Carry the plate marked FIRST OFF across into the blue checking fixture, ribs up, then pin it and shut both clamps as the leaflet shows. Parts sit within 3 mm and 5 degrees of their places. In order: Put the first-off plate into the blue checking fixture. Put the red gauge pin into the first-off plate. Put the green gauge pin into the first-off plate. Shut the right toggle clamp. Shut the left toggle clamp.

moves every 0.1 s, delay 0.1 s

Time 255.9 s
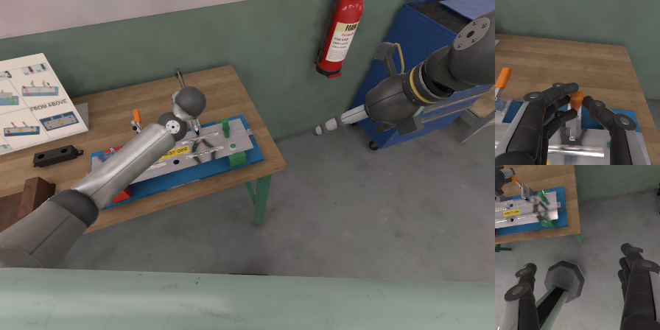C557 R555585328479590537595510531126t500425645i523574647m500574647r477574647e634526267 L451630400475562574595500533019t500517644i523492643m500481647r477494642e406610291

L499498499t500502500i500495501m500497500r500496501
L499492499t500507500i500488502m500494500r500489502
L498483499t500513500i500481503m500491500r500484503
L494472500499500500500t500513500r500483503
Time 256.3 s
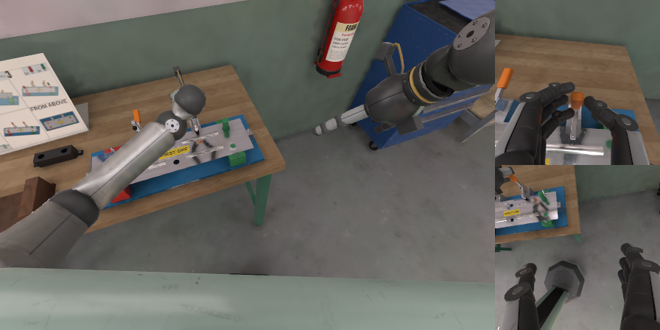C557 R555585328479590537595510531126t500425645i523574647m500574647r477574647e634526267 L451626400475562574595500533030t500523644i523481645m500475647r477484644e406610291

L486468500497499499500t500508500r500488502
L471480501495499498500t500504501i500496501
L456496503492499497500r500497501
L447505503491498497500r500498501
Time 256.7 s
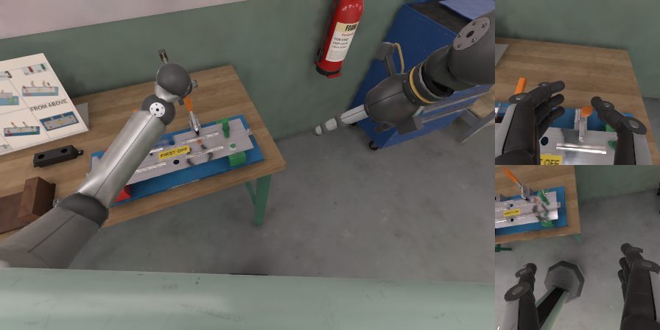C557 R555585328479590537595510531126t500425645i523574647m500574647r477574647e634526267 L439618401475569569594500534042t500531645i523471646m500471647r477473646e412614289

L446506503491498496500
L446508503491499496500
L447510503490500496500
L449511502490500497500
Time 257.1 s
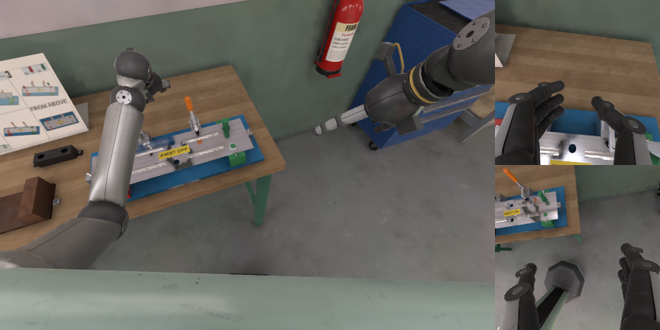C557 R555585328479590537595510531126t500425645i523574647m500574647r477574647e634526267 L416622403479579557594500535043t500531645i523471647m500471647r477471647e421617289

L450514502490501497500
L457521502490501496500
L467527501491501496500e494488512
L481524500494501498500e492492506
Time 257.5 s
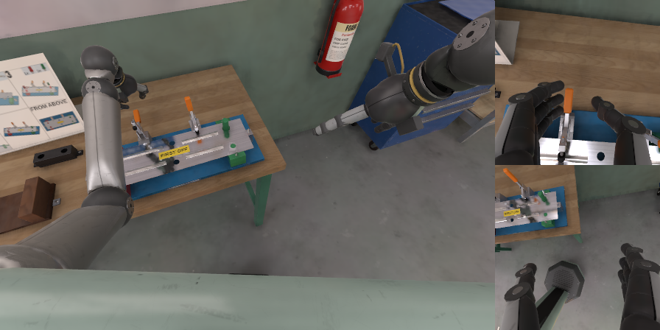C557 R555585328479590537595510531126t500425645i523574647m500574647r477574647e634526267 L398632404485588545594500533043t500531645i523471647m500471647r477471647e422612295

L493517499
L500509498499500500500
L500504498
L500500499
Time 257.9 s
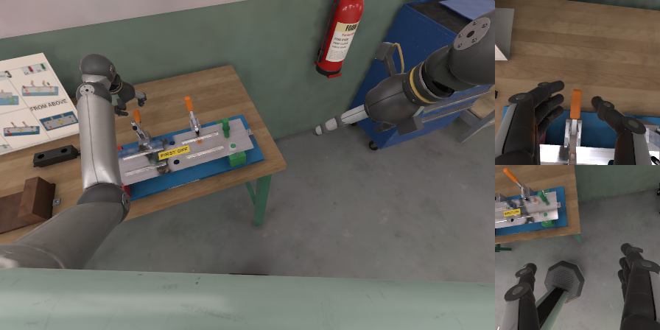C557 R555585328479590537595510531126t500425645i523574647m500574647r477574647e634526267 L396637404485589543595500533043t500531645i523471647m500471647r477471647e421612295

hold
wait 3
L501499499
hold
hold
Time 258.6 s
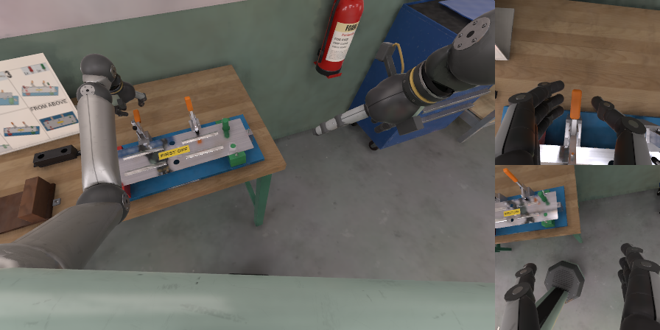C557 R555585328479590537595510531126t500425645i523574647m500574647r477574647e634526267 L396637404485589543595500533043t500531645i523471647m500471647r477471647e421612295

hold
L500503499t500496500i500504500m500505500r500504500
L500508499t500493500i500507500m500508500r500508500
L500516499499500500500t500490500i500510500m500511500r500510500
L499520500t500488500i500511500m500512500r500511500
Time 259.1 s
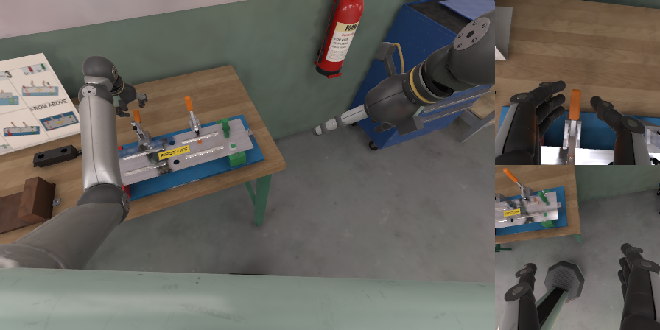C557 R555585328479590537595510531126t500425645i523574647m500574647r477574647e634526267 L397640404485589542595500533033t500527645i523476647m500476647r477476647e420613294

L499517500t500488500i500511500m500506500r500506500
L499511500500500499500t500494500i500505500r500501500
Lm500503499r500502499
L501501499t500493497i500502499m500507498r500507498
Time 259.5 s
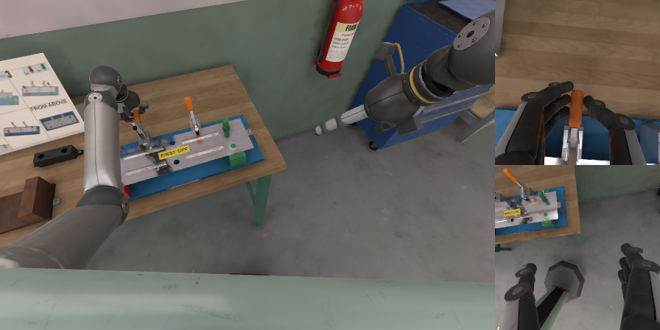C557 R555585328479590537595510531126t500425645i523574647m500574647r477574647e634526267 L396647405486590541595500533018t500517645i523485647m500482648r477482647e420613294

Lt500486493i500507497m500511496r500511496
L501499499t500481491i500509496m500514495r500513496
L502493497503500501500t500481491i500509496m500514495r500513495
L503485494506499502500i500508497m500515495r500514495
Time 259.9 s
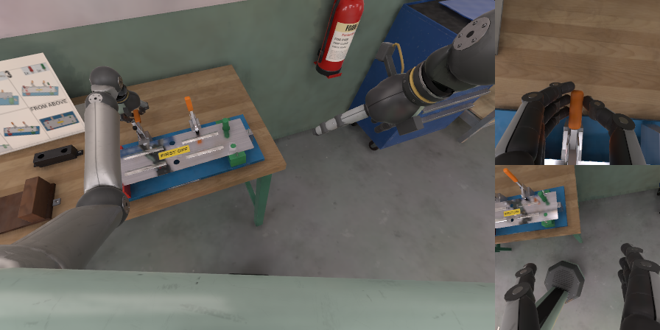C557 R555585328479590537595510531126t500425645i523574647m500574647r477574647e634526267 L396647405486590542595500532015t500515644i523488645m500483647r477483647e421614293

L504478489509499503500i500506498
L506473484511500504500
L508473480511500504500t500481491i500502500m500515494r500515495
L509477477511500504500i500499501m500516494
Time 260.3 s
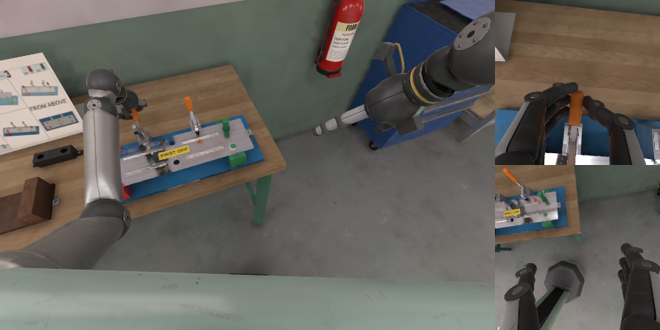C557 R555585327479590537595510531126t500425645i523574647m500574647r477574647e634526267 L398638400481582554595500532014t500515644i523493644m500483647r477483647e421621283

L509482476512499504500
L509486475512499504500
L509489474510499503500t500483492i500497501e484511463
L509493475509500503500
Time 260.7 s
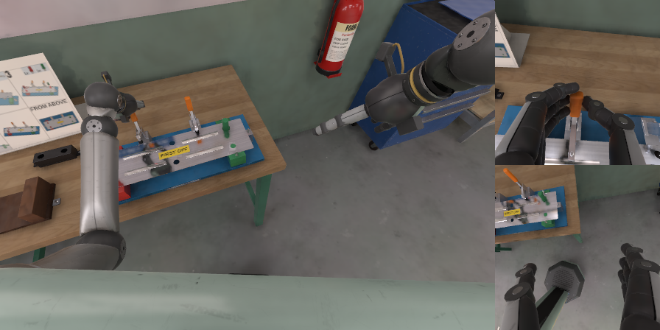C557 R555585328479590537595510531126t500425645i523574647m500574647r477574647e634526267 L401631391476570567594501533014t500515644i523493644m500483648r477483648e415627268

L507496479508500502500i500495502r500514494
L505498485506500501500r500508496
L503499492
hold
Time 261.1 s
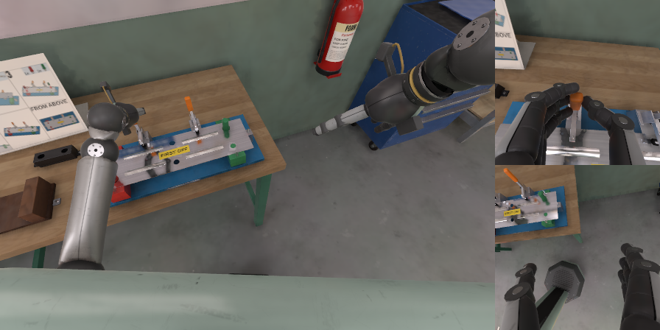C557 R555585328479590537595510531126t500425645i523574647m500574647r477574647e634526268 L404630384474562574594500533015t500515644i523493643m500482648r477486646e409628258

hold
hold
Lt500488495i500497502m500514495r500507498
L501498497t500496498i500499500m500505498r500502499
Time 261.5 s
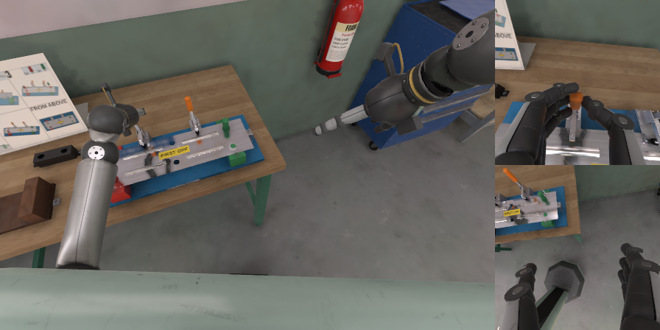C557 R555585328479590537595510531126t500425645i523574647m500574647r477574647e634526267 L404630384474562574594500533014t500514644i523493644m500482648r477486646e409628258

Lt500501500m500499500r500499500
hold
L500499498500500500500t500501500i500499500r500499500
L500498498t500501500i500498500m500500499r500498500
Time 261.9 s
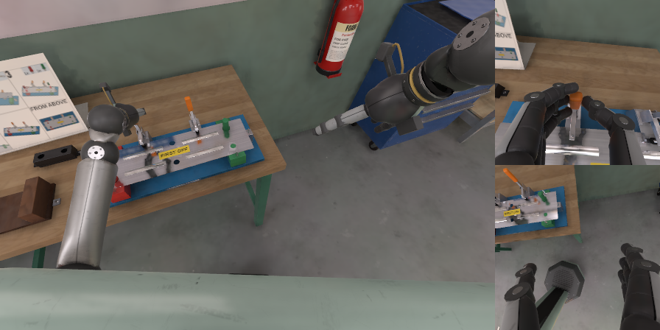C557 R555585328479590537595510531126t500425645i523574647m500574647r477574647e634526267 L404629384474562574594500533018t500516644i523492643m500480648r477485646e409628258

L500493497t500503500i500496501m500498500r500496500
L502485493t500508500i500490501m500494499r500493500
L504474487t500510500i500486502m500492499r500490500
L505467479501500500500t500512500i500483502m500491499r500488500
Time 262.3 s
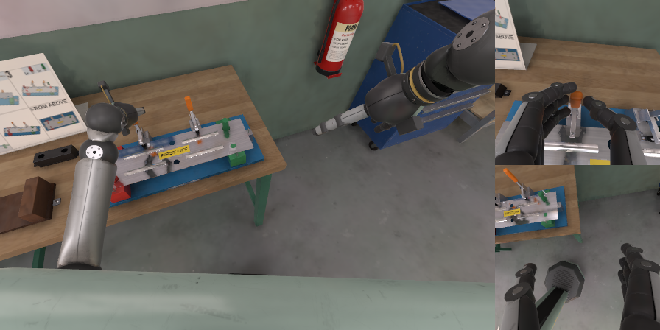C557 R555585328479590537595510531126t500425645i523574647m500574647r477574647e634526267 L405625382474562574594500533026t500520644i523486644m500477647r477480646e411629258

L505470469502500500500t500513501i500484502m500491500r500487501
L505477459503500501500t500513500i500485501m500490499r500487500
L504483454504500502500t500511500i500489500m500492499r500491500
L503487455504500502500i500493500m500495500r500495500
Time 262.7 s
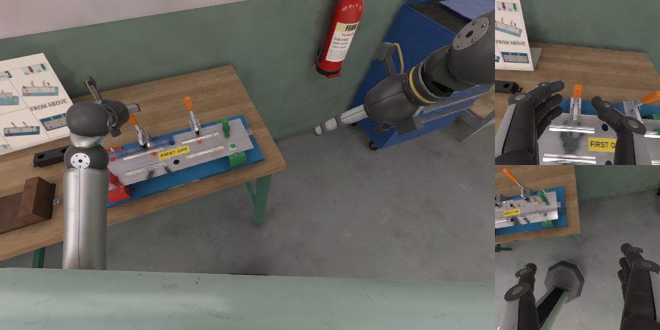C557 R555585328479590537595510531126t500425645i523574647m500574647r477574647e634526267 L406613367474559576594500533051t500534645i523467646m500466647r477465646e413631248

L502491465
L501495478501500500500
L501498490501500500500
hold
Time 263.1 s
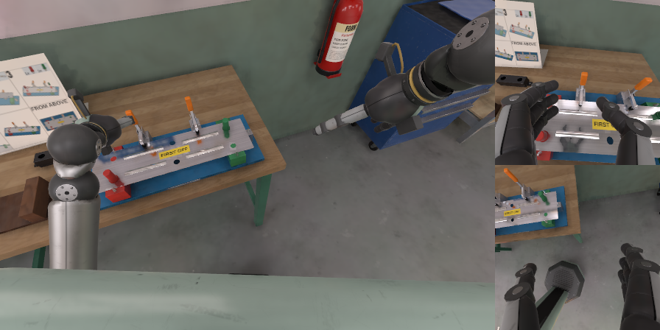C557 R555585328479590537595510531126t500425645i523574647m500574647r477574647e634526268 L407610355473556578594500533059t500539645i523462646m500462647r477462647e414632238

hold
hold
hold
hold
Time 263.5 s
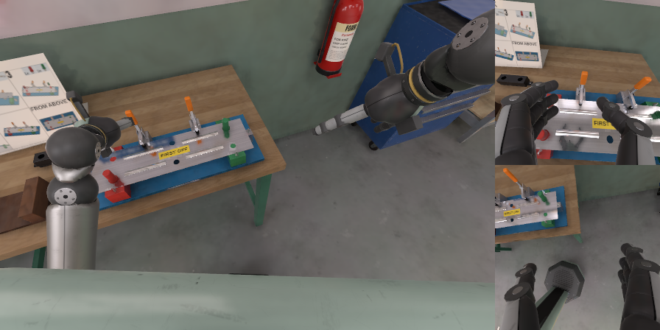C557 R555585328479590537595510531126t500425645i523574647m500574647r477574647e634526268 L407610355473556578594500533060t500539645i523462646m500462647r477462647e413632238

hold
hold
hold
hold
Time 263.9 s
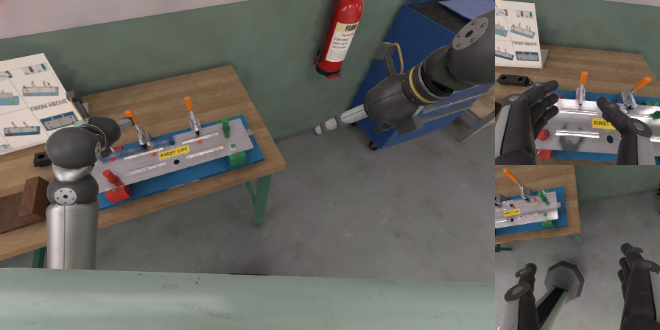C557 R555585328479590537595510531126t500425645i523574647m500574647r477574647e634526268 L407610355473556578594500533060t500539645i523462646m500462647r477462647e413632238

hold
hold
hold
hold
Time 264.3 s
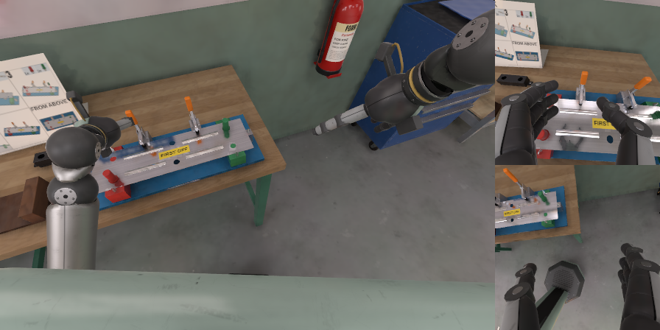C557 R555585328479590537595510531126t500425645i523574647m500574647r477574647e634526268 L407610355473556578594500533060t500539645i523462646m500462647r477462647e413632238

done
